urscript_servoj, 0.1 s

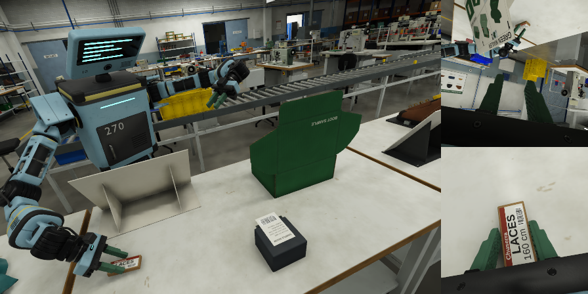R joints 51 45 -40 69 -88 56 -56, 587 -335 30, 42 56 -71, 80 -60 0, 43. L joints 111 42 -88 64 -30 78 110, 569 188 398, -2 -88 -48, 100 -2 -1, 32. Torso joints 501. Base. Camera 1168 -390 636, -63 62 -46, 74 66 -12
servoj([0.8908, 0.7895, -0.6921, 1.1969, -1.5430, 0.9849, -0.9824]) # right
rq_move(156) # right
servoj([1.9449, 0.7401, -1.5422, 1.1116, -0.5174, 1.3542, 1.9197]) # left
rq_move(181) # left
set_torso([0.501])
set_base([0.000, 0.000, 0.0000])

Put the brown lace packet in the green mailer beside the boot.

servoj([0.9064, 0.8155, -0.6915, 1.2419, -1.5454, 1.0045, -0.9381]) # right
rq_move(179) # right
